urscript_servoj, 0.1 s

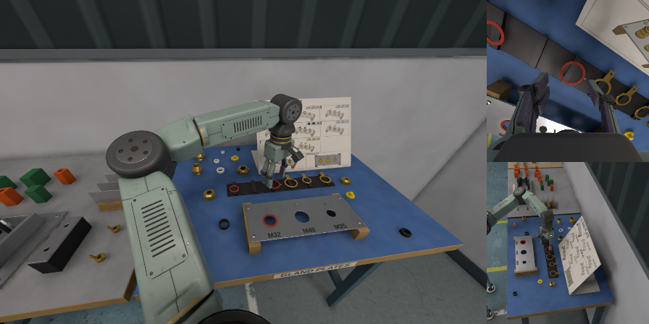R joints -32 112 80 100 66 95 79, 668 -181 938, -1 0 -100, 50 -87 -1, 65. Torso joints 579. Base. Camera 243 -12 1325, 81 -11 -58, -13 -99 0
servoj([-0.5598, 1.9587, 1.4009, 1.7507, 1.1476, 1.6618, 1.3770])
rq_move(116)
set_torso([0.579])
set_base([0.000, 0.000, 0.0000])

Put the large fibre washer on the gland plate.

servoj([-0.5384, 1.9437, 1.4371, 1.7308, 1.1779, 1.6360, 1.3494])
